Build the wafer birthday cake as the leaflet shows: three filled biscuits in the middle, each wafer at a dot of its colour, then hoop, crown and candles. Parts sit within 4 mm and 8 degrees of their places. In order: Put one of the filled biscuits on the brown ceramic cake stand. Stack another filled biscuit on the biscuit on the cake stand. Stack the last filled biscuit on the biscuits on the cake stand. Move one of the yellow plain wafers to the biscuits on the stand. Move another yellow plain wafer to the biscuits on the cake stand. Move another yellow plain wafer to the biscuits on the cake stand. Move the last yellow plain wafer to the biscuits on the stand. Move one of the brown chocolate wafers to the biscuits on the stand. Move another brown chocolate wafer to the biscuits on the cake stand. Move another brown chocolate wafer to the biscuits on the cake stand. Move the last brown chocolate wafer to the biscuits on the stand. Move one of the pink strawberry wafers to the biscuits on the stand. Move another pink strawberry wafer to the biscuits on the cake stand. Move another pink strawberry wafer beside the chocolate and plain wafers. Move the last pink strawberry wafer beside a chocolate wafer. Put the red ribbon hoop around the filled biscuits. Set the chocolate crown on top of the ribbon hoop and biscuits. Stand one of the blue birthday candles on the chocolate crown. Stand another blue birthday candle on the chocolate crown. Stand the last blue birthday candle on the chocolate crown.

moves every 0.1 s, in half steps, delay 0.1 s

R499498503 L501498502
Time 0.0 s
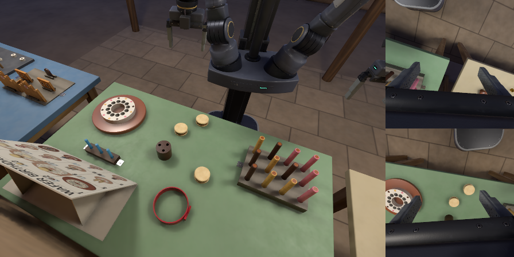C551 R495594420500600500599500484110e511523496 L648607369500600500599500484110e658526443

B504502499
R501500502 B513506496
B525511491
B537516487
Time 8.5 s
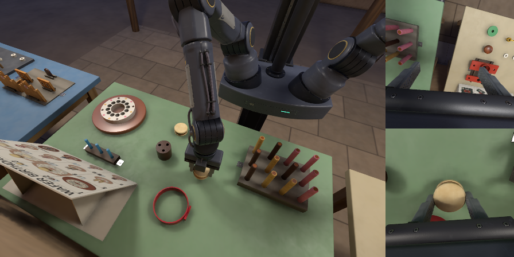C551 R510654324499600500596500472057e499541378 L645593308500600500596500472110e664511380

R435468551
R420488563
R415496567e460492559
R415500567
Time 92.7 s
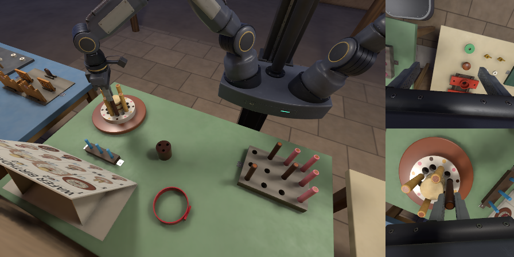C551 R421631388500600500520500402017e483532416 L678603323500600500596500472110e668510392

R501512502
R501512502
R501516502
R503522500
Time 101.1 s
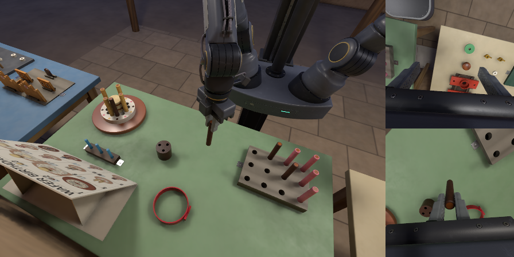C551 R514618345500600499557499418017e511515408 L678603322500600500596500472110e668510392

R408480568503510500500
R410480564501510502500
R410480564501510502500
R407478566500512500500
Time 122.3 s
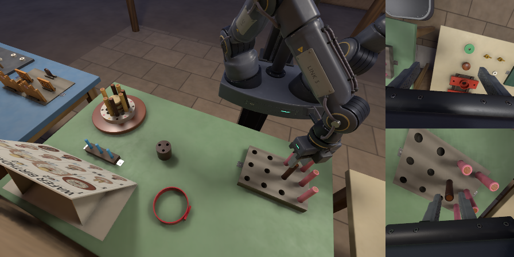C551 R586637321500600501598500519032e544531371 L679603323500600500596500472110e668510392

R497526503
hold
hold
hold
hold
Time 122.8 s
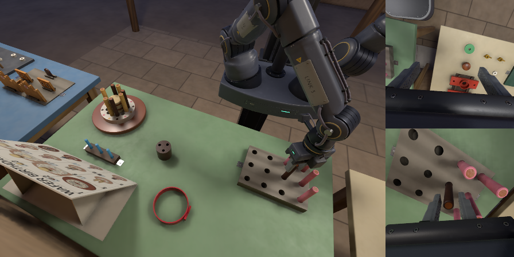C551 R586642321500600500598500519032e546534368 L679603323500600500596500472110e668510392

hold
R497498503
hold
R497500503
hold
hold
R498498501500500500483
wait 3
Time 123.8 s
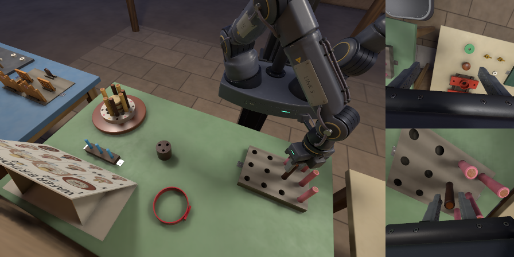C551 R585642321500600500598500519032e545534368 L679603323500600500596500472110e668510392

hold
hold
R498496504
R498480504
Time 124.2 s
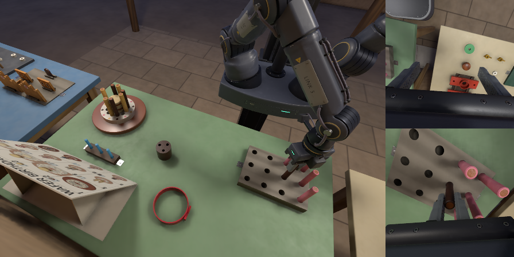C551 R585642321500600500598500519017e545534368 L679603323500600500596500472110e668510392

R498462504
R495442504
R485432507
R458444519e458468534
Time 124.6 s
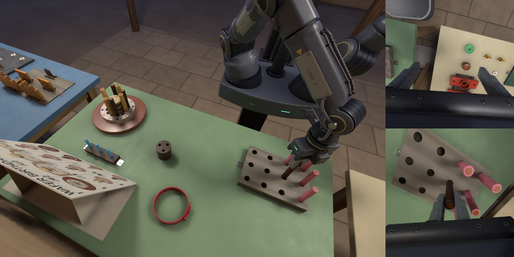C551 R585635322500600500598500519017e544530371 L679603323500600500596500472110e668510392

R430466532e444470539
R409478541
R403482543
R400484546
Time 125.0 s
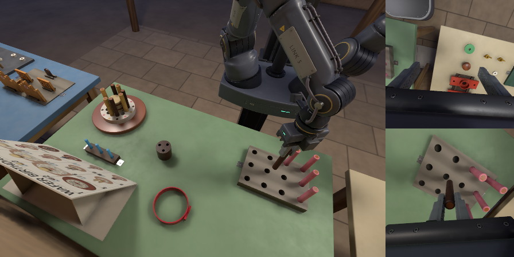C551 R572626327500600500598500519017e533523380 L679603323500600500596500472110e668510392

R398484546
R398484546
R400484546
R400484546
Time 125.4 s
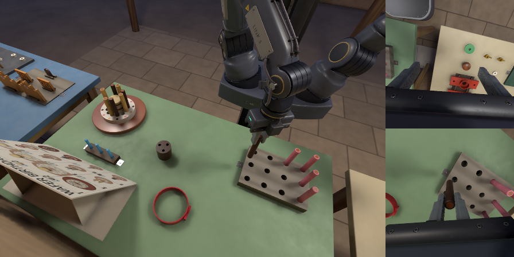C551 R550623336500600500598500519017e521518392 L679603323500600500596500472110e668510392

R401484543
R401484543
R400484546
R403484546
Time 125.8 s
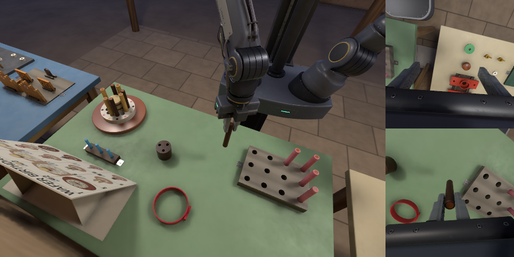C551 R529620345500600500598500519017e513515406 L679603323500600500596500472110e668510392

R400484546
R401484543
R399482544
R402484545
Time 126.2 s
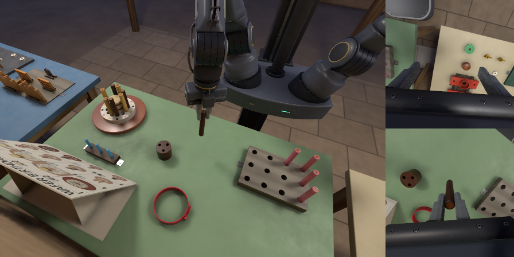C551 R507616354501600500598499519017e509513418 L678603323500600500596500472110e668510392

R399484544
R403484543
R400482546
R400484546
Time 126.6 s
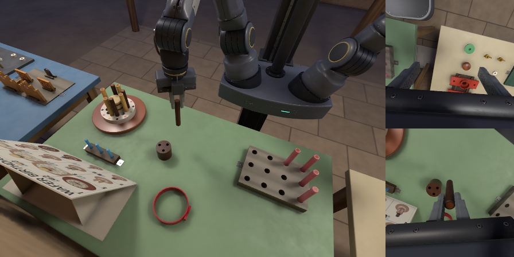C551 R486613362501600500598499519017e508513425 L678603323500600500596500472110e668510392

R402484545498500501500
R403484543
R402484545
R400484546
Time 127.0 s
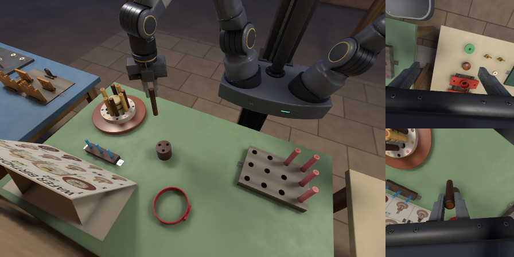C551 R465610371500600499598500520017e506513427 L678603323500600500596500472110e668510392

R399484544
R402484545
R403484543
R400482546
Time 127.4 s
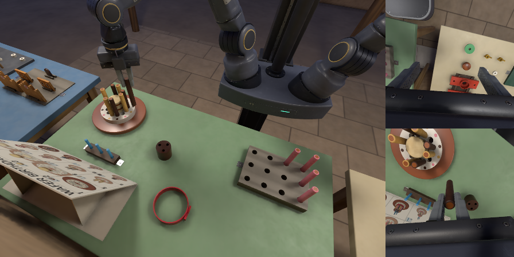C551 R443606380501600500598499520017e500517424 L678603323500600500596500472110e668510392

R400484546
R405484545
R403486546
R414498540
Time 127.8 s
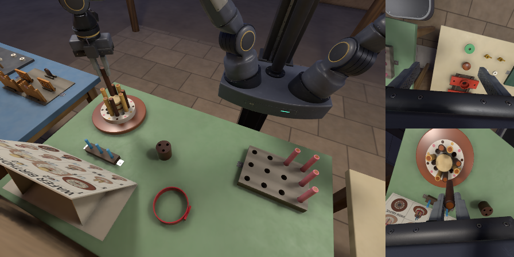C551 R422603389501600500598499520017e491524421 L678603323500600500596500472110e668510392

R431518533
R459550523
R485580513
R502596506
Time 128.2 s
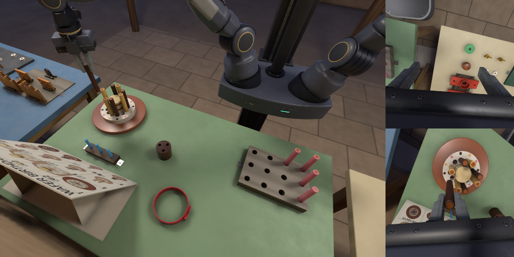C551 R407607396501600500598499519017e480534419 L678603323500600500596500472110e668510392

R508596504
R510578502
R507552502
R507526502
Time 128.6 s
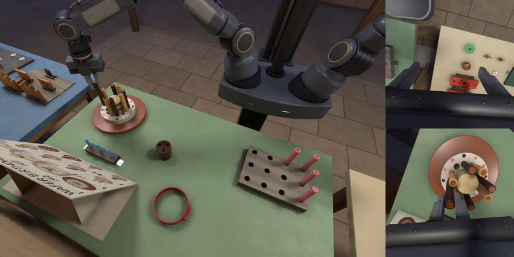C551 R407627397500600500598500519017e477539418 L678603323500600500596500472110e668510392

R504506502
hold
hold
hold
hold
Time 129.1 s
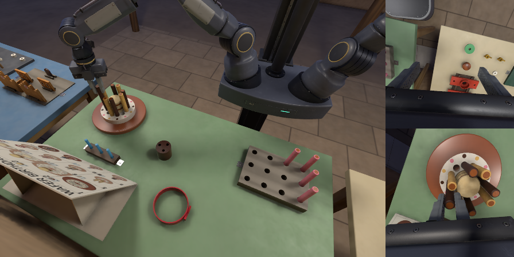C551 R408631397500600500598500519017e476540418 L678603323500600500596500472110e668510392

R503498500
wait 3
R504502502
R504506502
R501510502
R501512502
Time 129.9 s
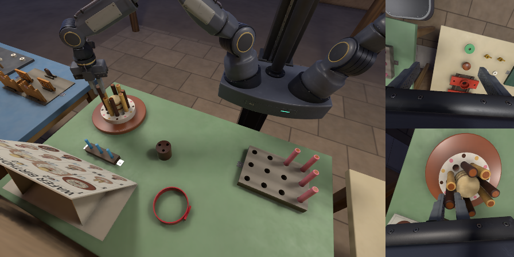C551 R408632397500600500598500519017e476540418 L678603323500600500596500472110e668510392

R501516502
R503522500
R501522502
R501520502
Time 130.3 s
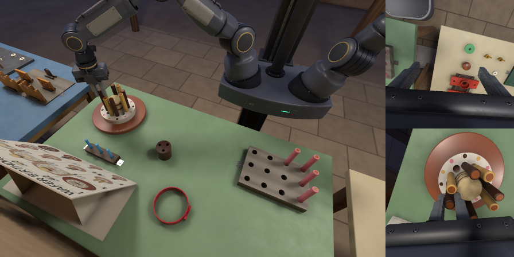C551 R408636397500600500598500519017e475541417 L678603323500600500596500472110e668510392

hold
hold
R501498502
hold
R501498502500500500515
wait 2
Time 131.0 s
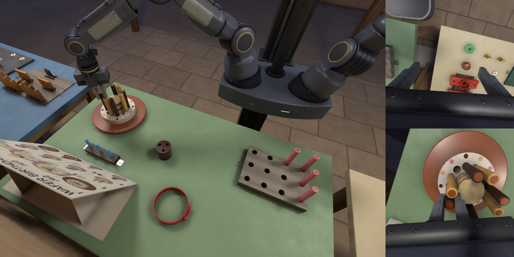C551 R408638397500600500598500519017e474543417 L678603323500600500596500472110e668510392

hold
hold
hold
R503496500
R503478500
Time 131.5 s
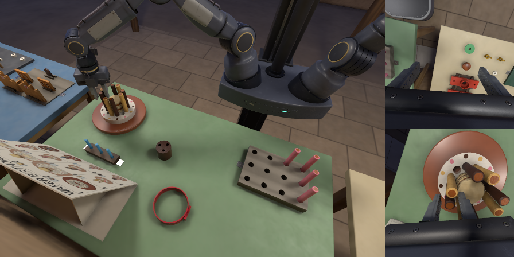C551 R408638397500600500598500519032e474543417 L678603323500600500596500472110e668510392

R504454502
R507426502
R516410497
R543426486500502500500
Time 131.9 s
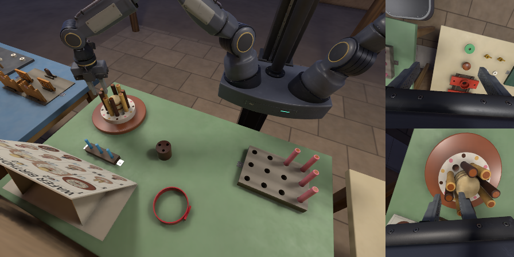C551 R409630397500600500598500519032e477539418 L678603323500600500596500472110e668510392

R571456476500504500500
R595478468500508500500
R604494466500510500500
R607500466500510500500
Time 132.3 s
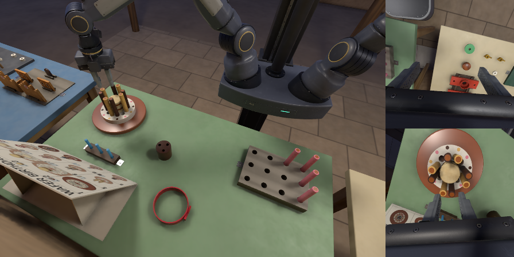C551 R422619392500600500599500516032e488527420 L678603323500600500596500472110e668510392

R609500465502510499500
R610500464500510497500
R607502463499512498500
R607502463500512500500
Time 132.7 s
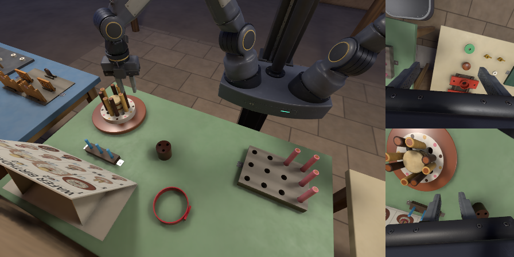C551 R445619384500600500600500509032e499518423 L678603323500600500596500472110e668510392

R607500463500510500500
R609500465499510498500
R610502464499512498500
R609502465502512499500
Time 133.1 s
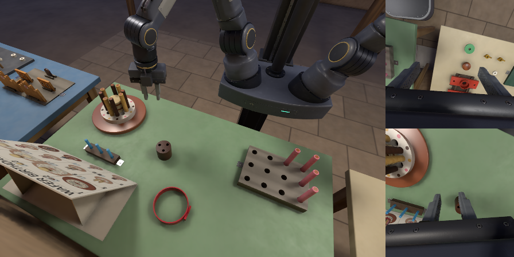C551 R468620376500600500600500500032e506513426 L678603323500600500596500472110e668510392

R606500465502512499500
R610500464499512498500
R606502465499510498500
R609502465499510498500
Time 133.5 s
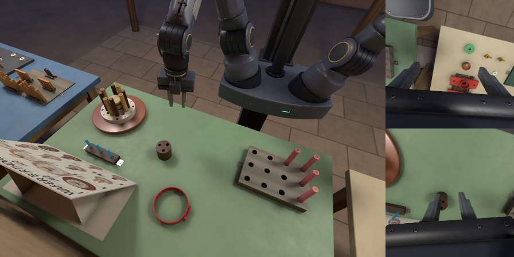C551 R491620369500600500600500492032e510512426 L678603323500600500596500472110e668510392

R606502465500512500500
R609502465500512500500
R607502463499512498500
R607500463499512498500
